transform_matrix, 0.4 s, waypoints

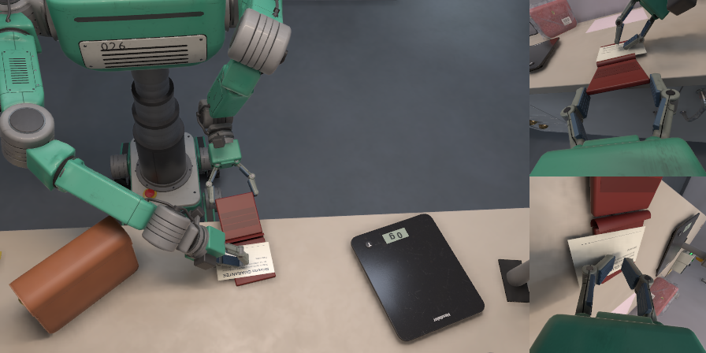R 616 168 927, 8 68 -73, 9 72 69, 16. L 456 176 931, 95 9 -29, 10 -100 -1, 89. Base. Camera 1109 59 2060, -52 15 -84, 16 98 8
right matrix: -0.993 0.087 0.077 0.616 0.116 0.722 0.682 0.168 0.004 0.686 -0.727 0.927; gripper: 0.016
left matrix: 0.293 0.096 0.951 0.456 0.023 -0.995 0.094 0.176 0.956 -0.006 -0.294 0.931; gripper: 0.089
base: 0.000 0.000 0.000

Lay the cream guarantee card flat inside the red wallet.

right matrix: -0.993 0.087 0.077 0.615 0.116 0.723 0.681 0.168 0.004 0.686 -0.728 0.926; gripper: 0.015
left matrix: 0.536 0.095 0.839 0.466 0.044 -0.995 0.085 0.178 0.843 -0.009 -0.537 0.958; gripper: 0.086
